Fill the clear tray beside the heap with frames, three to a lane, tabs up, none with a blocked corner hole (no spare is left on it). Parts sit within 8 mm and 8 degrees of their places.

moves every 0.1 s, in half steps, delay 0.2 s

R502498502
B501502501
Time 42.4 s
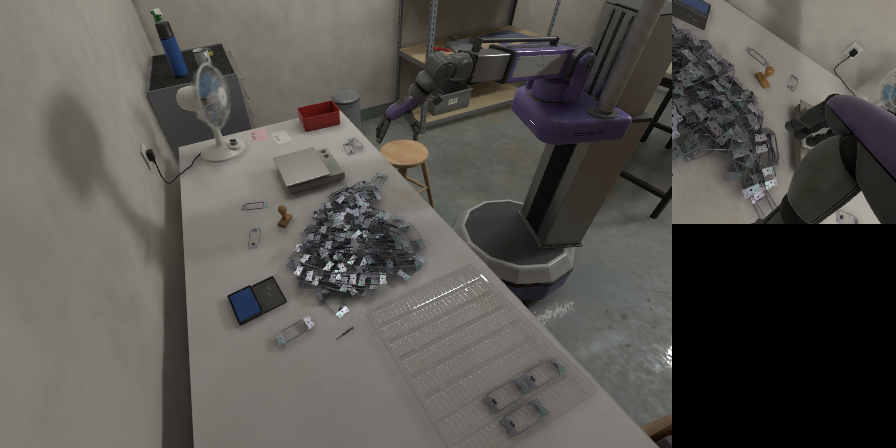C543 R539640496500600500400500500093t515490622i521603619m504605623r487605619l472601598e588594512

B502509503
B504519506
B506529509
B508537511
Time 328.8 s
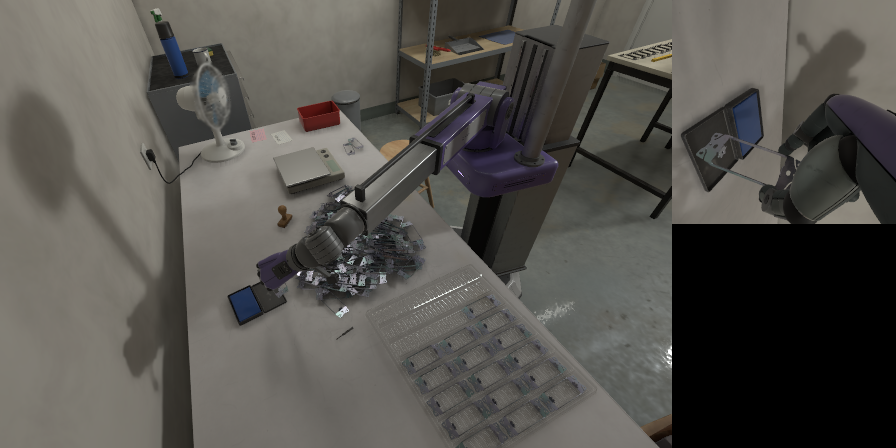C543 R446676388453558566423510437015t515522622i515572623m507533577r492530570l482531562e508643392

R564538409521470537500
R557534432510480519500
R550528449498488500500
R540520465482494478500
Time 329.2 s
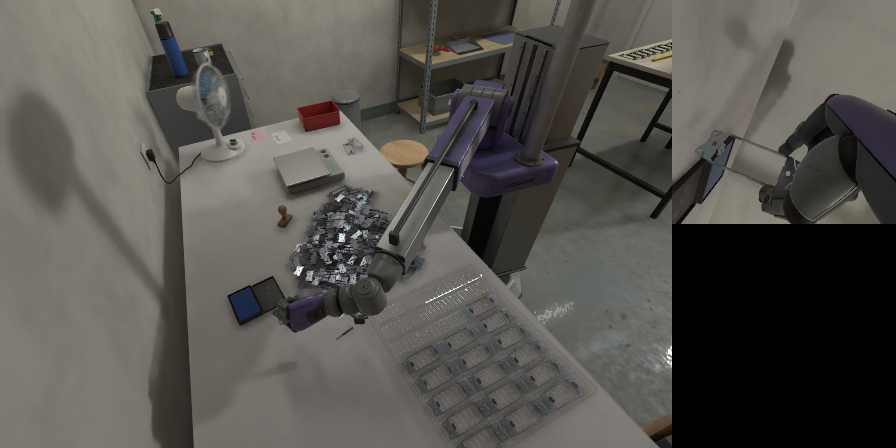C543 R456683368426528561437500423015t515522622i515572623m507534578r492529571l483531563e524661381

R534512476471498461500
R528506483462500449500
R524504485457500444500
R521506488455500441500
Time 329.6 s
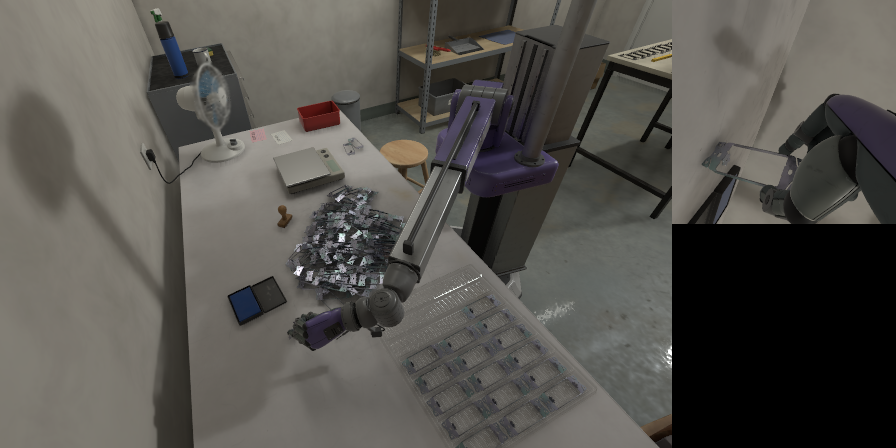C543 R464688361430546554439500420015t514522622i515572623m507534578r492529571l483531563e526655379

R519510490456500440500
R517512489454500439500
R514516491454500439500
R512518492454500439500
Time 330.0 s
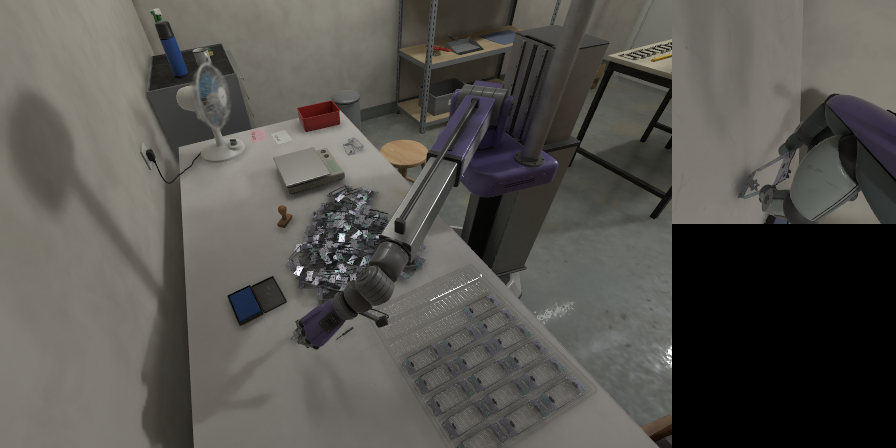C543 R469691357455582535440500420015t515522622i515572623m507534578r492529571l483531563e518644386

R509520496456500440500
R504522499455500441500
R502518500457500444500
R500500502465500454500
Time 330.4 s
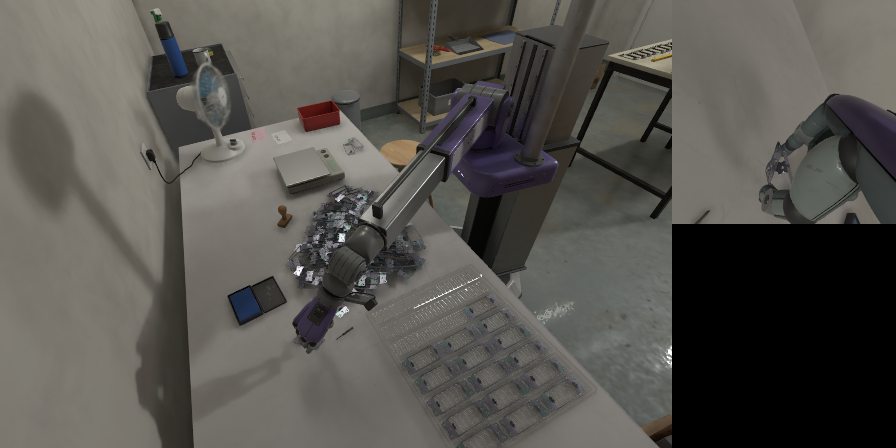C543 R472696355491599507440500420015t515522622i515572623m507534578r492529571l483531563e505644396

R497478505474500466500
R494452509486500481500
R489438512
R492440509
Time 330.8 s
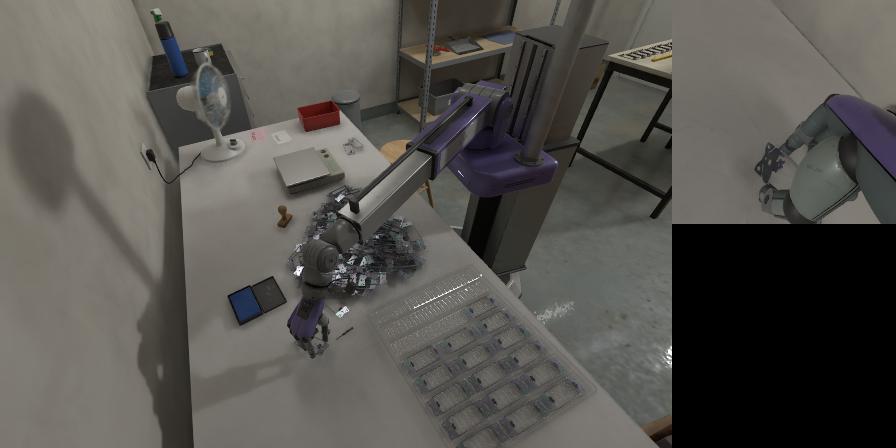C543 R473695354518597486440500420015t515522622i515572623m507534578r492529571l483531563e495644404

R494456507
R497474504
R499488504
hold
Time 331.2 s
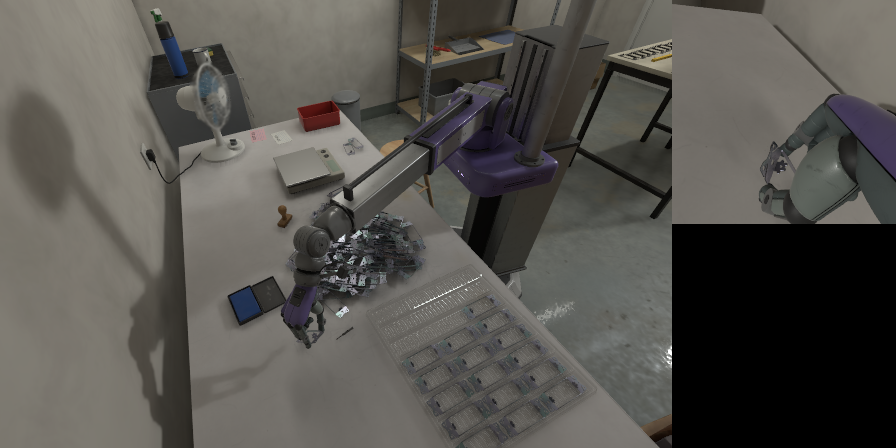C543 R472685355520597485440500420015t515522622i515572623m507534578r492529571l483531563e493636405

hold
hold
R518492500499494504500
R539486498500484508500
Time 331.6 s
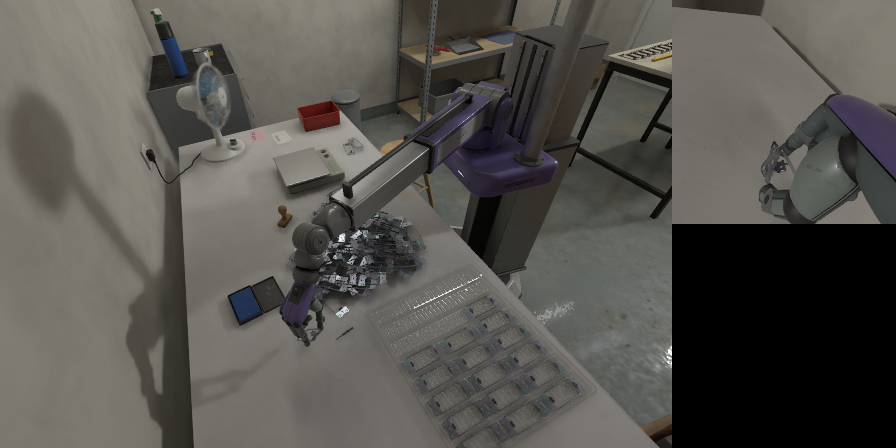C543 R472685355520597485440500420015t515522622i515572623m507534578r492529571l483531563e493636405

R573478495501468515500
R600476492504456521500
R624478495503446525500
R633484499504442528500
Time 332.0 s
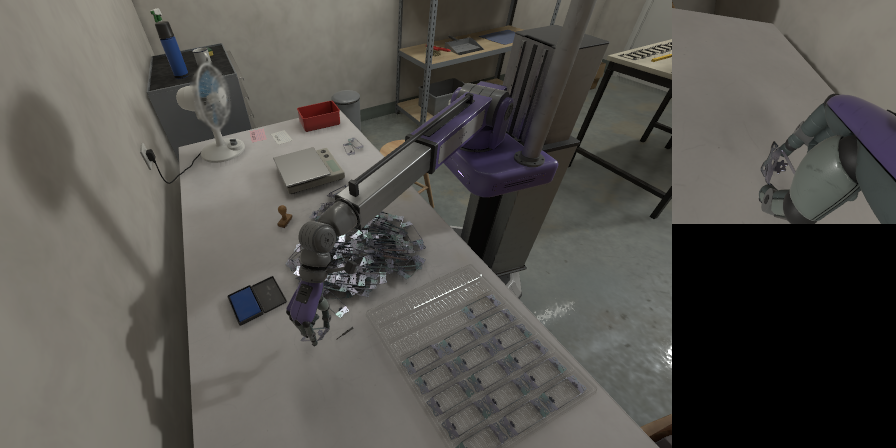C543 R480683354516598488451497413015t515522622i515572623m507534578r492529571l483531563e502634405

R634494506504440528500
R635506510504440528500
R633518518503440525500
R630528523503442523500
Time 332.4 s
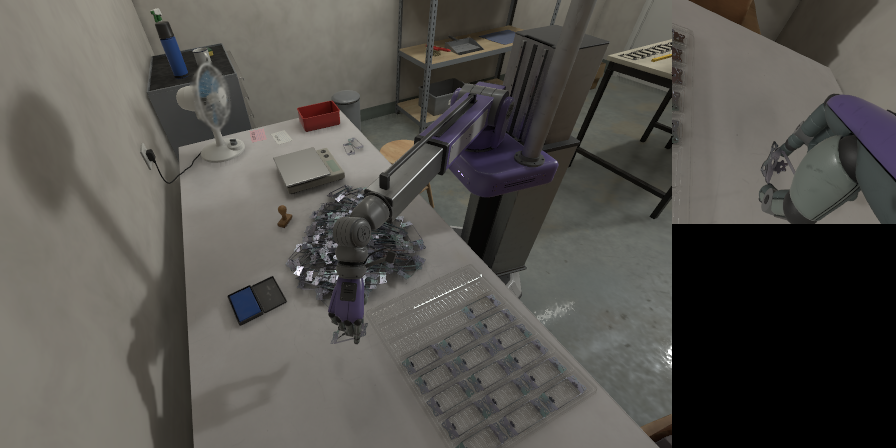C543 R505681354500600494488494401015t515522622i515572623m507534578r492529571l483531563e522632406

R621536528504446519500
R608540529505450517500
R583536524504462511500
R556524518503474507500
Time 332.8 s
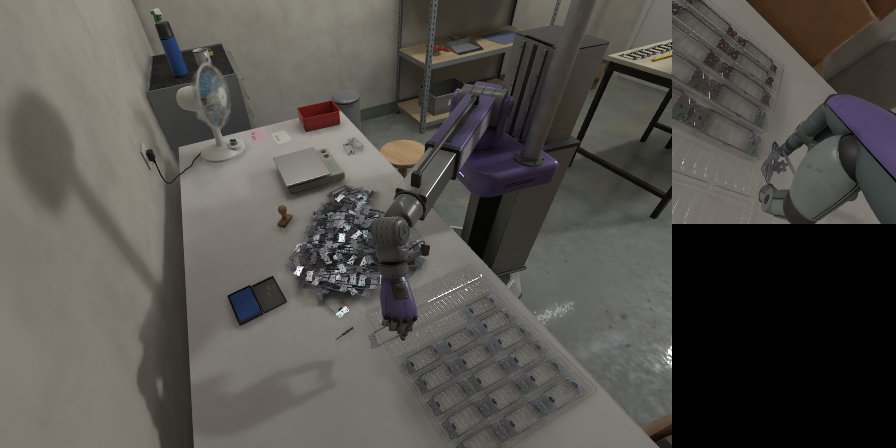C543 R528687358486599494526498403015t515522622i515572623m507534578r492529571l483531563e540637409

R529512510502486502500
hold
hold
hold
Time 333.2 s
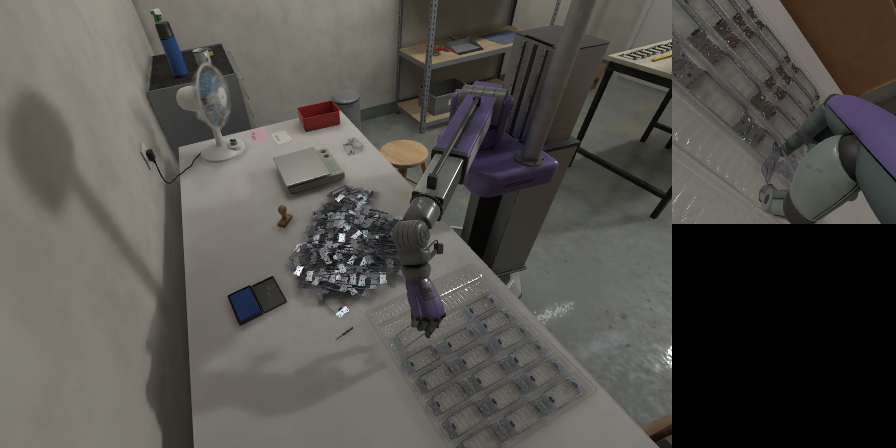C543 R538691361482598493541501409015t515522622i515572623m507534578r492529571l483531563e545639410

hold
hold
R500500502
hold
hold
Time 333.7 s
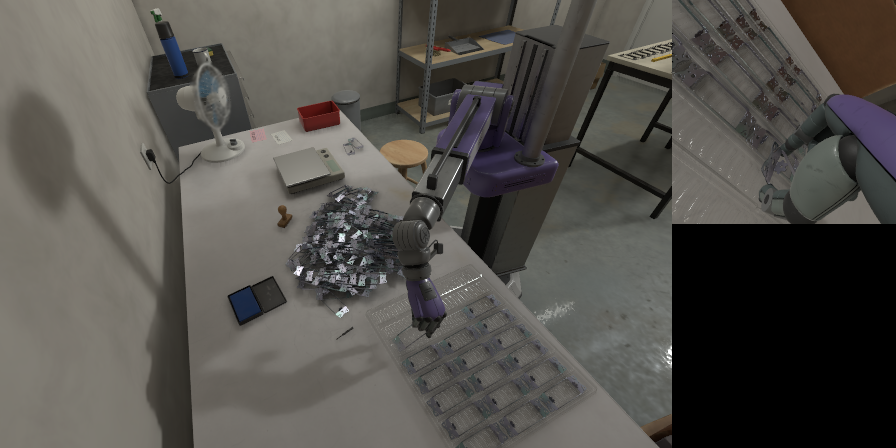C543 R538691361483598493541501409015t515522622i515572623m507534578r492529571l483531563e544639410

hold
R496508499500500498500
R494518499
R496528499501500496500
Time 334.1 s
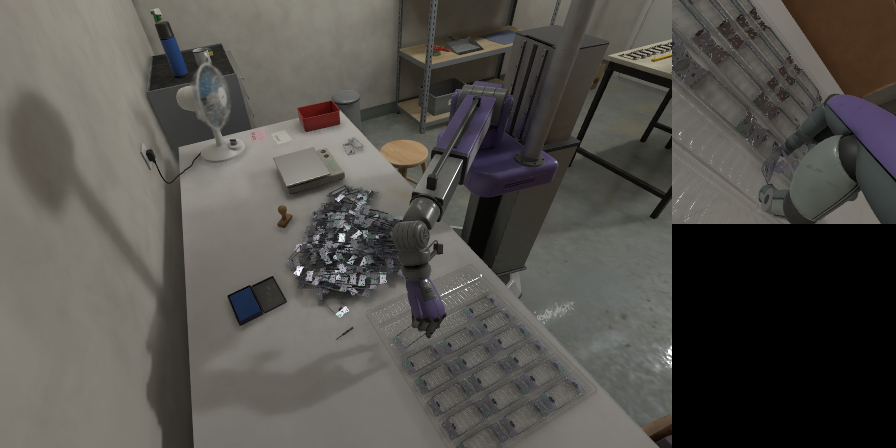C543 R538692361483598493541501409015t515522622i515572623m507534578r492529571l483531563e544640410

R500528500
R504524503
R504516503500498500500
R504506503
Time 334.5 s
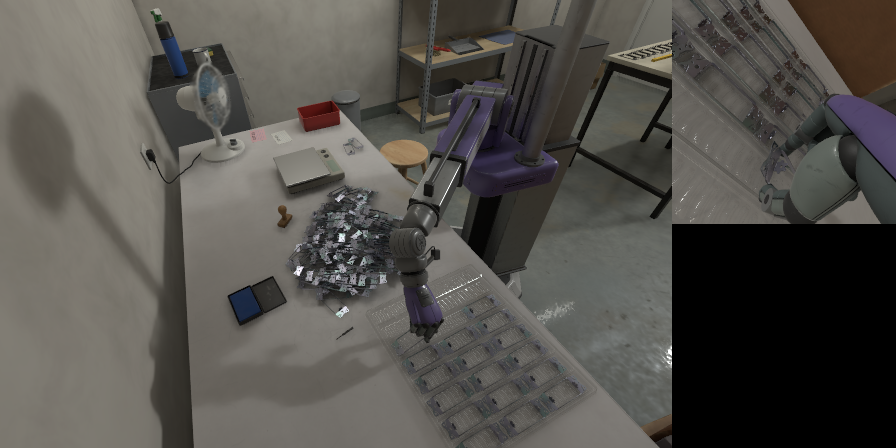C543 R538698360485599494541501409015t515522622i515572623m507534578r492529571l483531563e543645409

hold
hold
R500498502
hold
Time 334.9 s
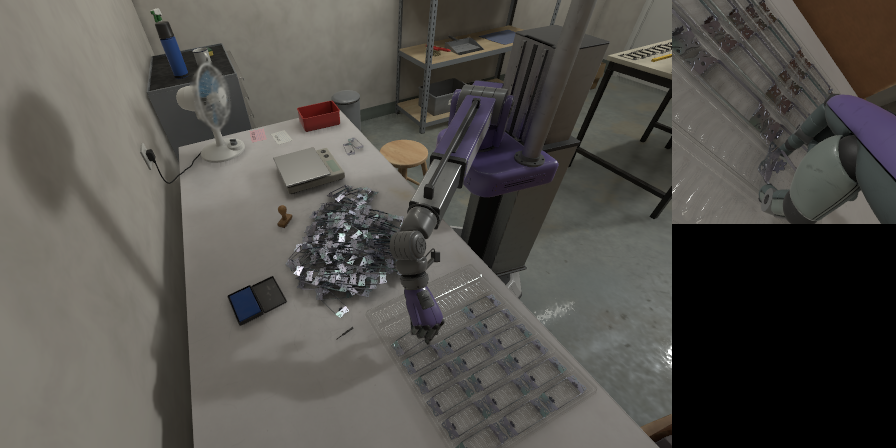C543 R538699361485599494542501409016t515522622i515572623m507534578r492529571l483531563e543645409

Rt500503500i501498500
Rt499500500i499500500r500501500l500500499
R500496502t500499500i500501500r500500499l499500500
R500494502r500499500l500500501
Rt500499500i500501500r500499500l500500501
Rt500499500i500502500
R500490502t500495500i500505500r500501500
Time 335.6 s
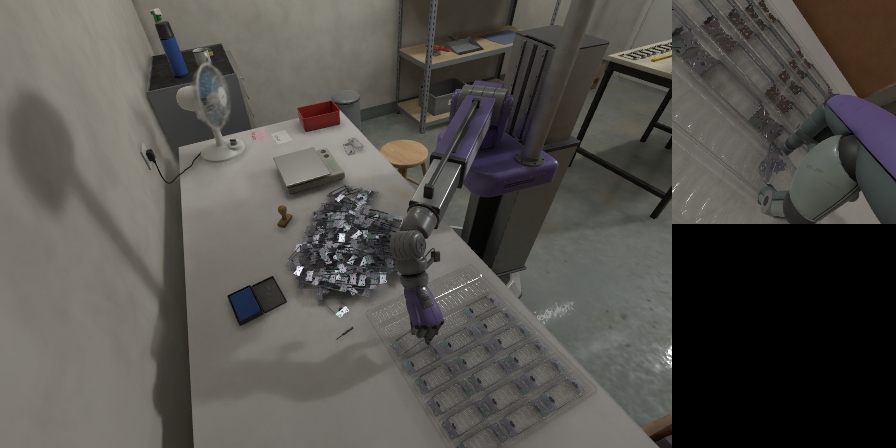C543 R538698361485599494542501409018t515521622i515573623m507534578r492529571l482531563e543645409

R502478502i500506500m500501503r500501503l500501502
R492464507500502500500t500497500i500504500m500501505r500502505
R478454516502506500500t500500499i500501500m499502507l500501502
R450452534504512499500r499501504l500501505
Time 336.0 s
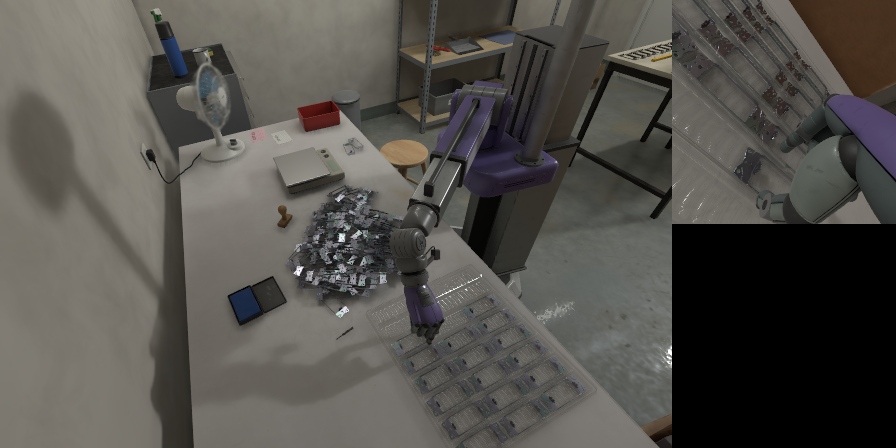C543 R538695361485599494542501409025t515516622i515578623m507534581r492530573l482532564e543642410

R423458553507520497500t500501500i500499500
R404468570509526496500m500501502l500500504
R396474578509528496500l500500503
R396478586509530496500l500500501
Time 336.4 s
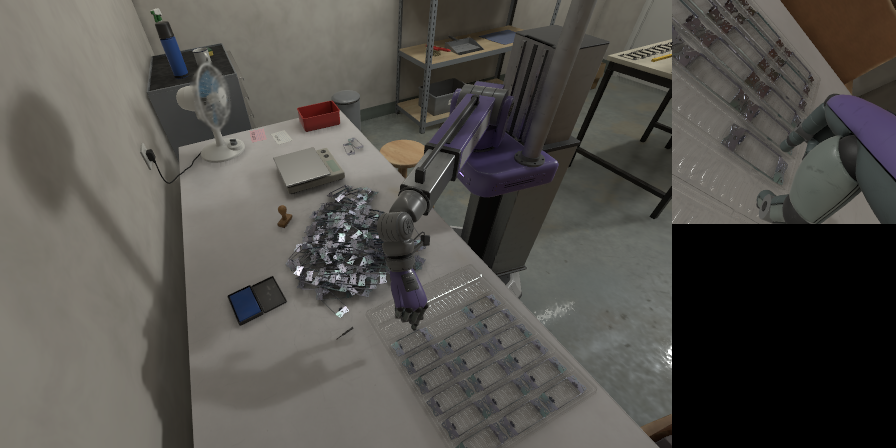C543 R525687370486599499531504405025t515517622i515578623m506536586r491531578l482532569e534635416

R399480591511530498500l501500501
R400480597511532498500
R403480600511532496500
R408484605509532496500
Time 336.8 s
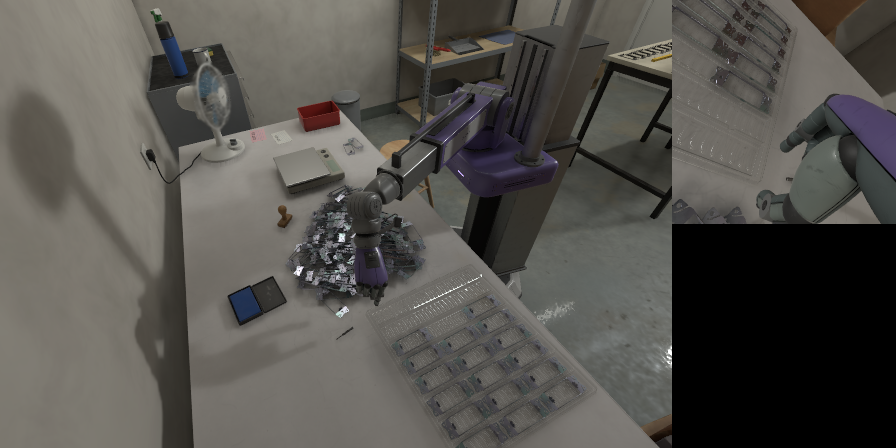C543 R505683387490599508512509401025t515517622i515578623m506536587r491531578l482532570e521631429

R414484609511532496500
R417484613511532494500
R422486616511532494500
R428488620511534494500
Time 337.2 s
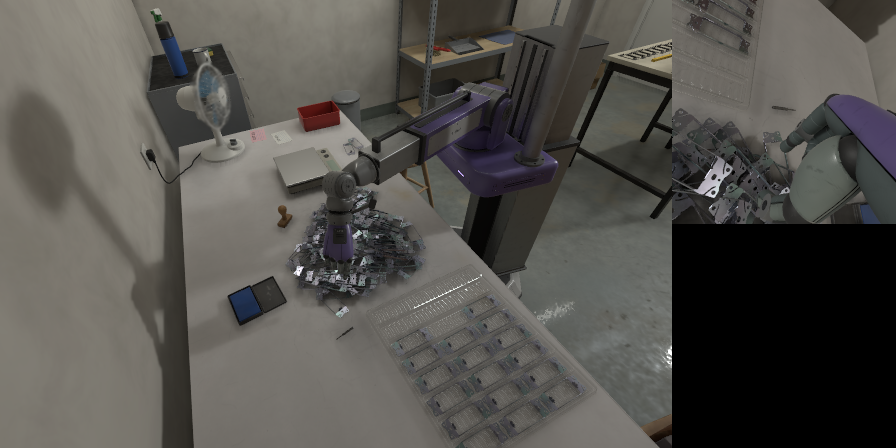C543 R488681408496599516491515402025t515517622i515578623m506536587r491531578l482532570e509627444

R433488623511534494500
R437488626511534494500
R442490629511534494500
R450492631512536492500
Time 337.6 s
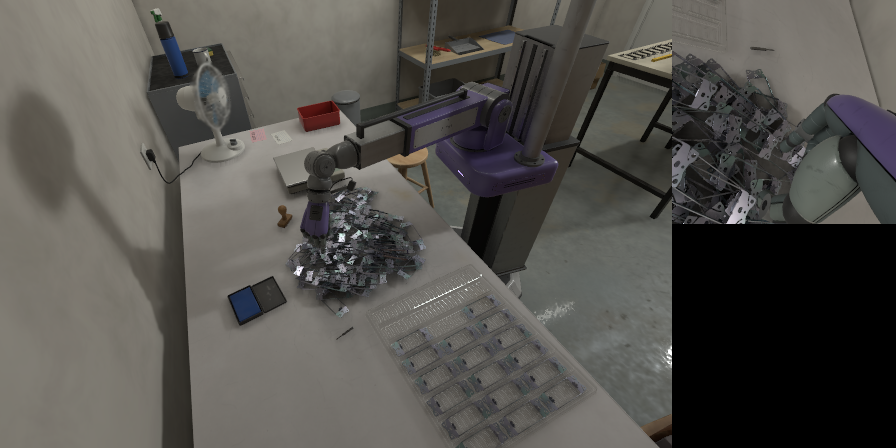C543 R475679431505597522470522407025t515517622i515578623m506536587r491531578l482532570e500624460

R455494634512536492500
R459496635510536492500
R465496638510538492500
R472498635510536490500
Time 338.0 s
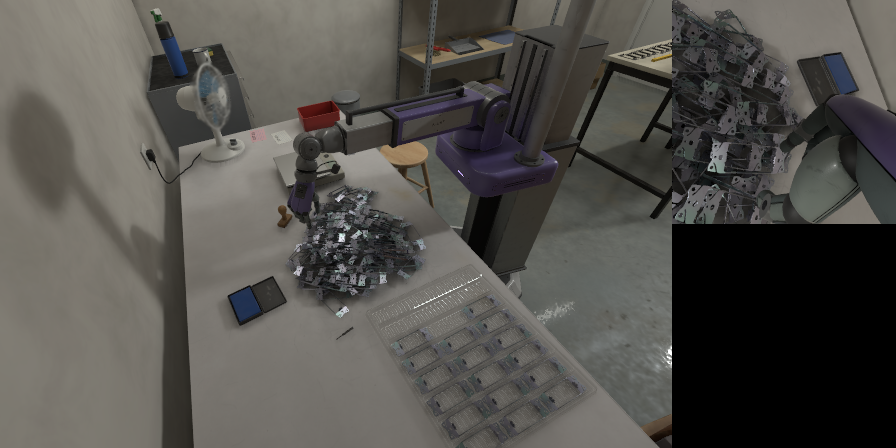C543 R467677457516595526451530418025t515517622i515578623m506536587r491531578l482532570e493623478

R480498633512536490500
R486500616510530492500
R492500588508524493500
R495500552505514497500
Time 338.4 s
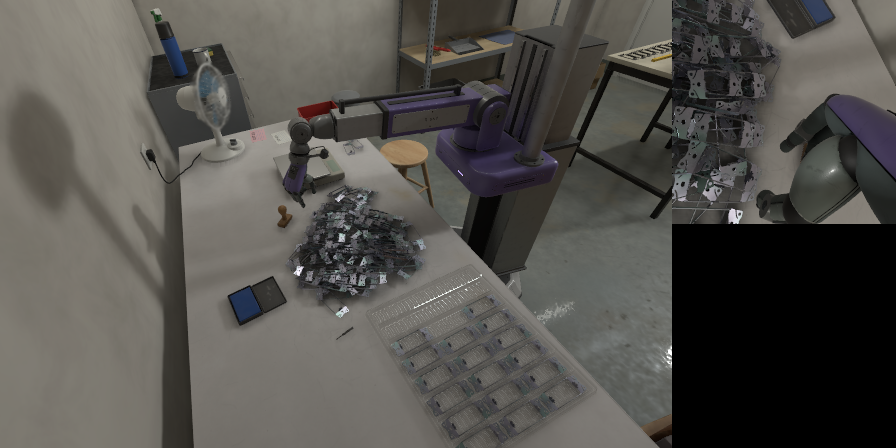C543 R463677481528592526435538434025t515517622i515578623m506536587r491531578l482532570e489622495

R499498524
R501498506
hold
hold
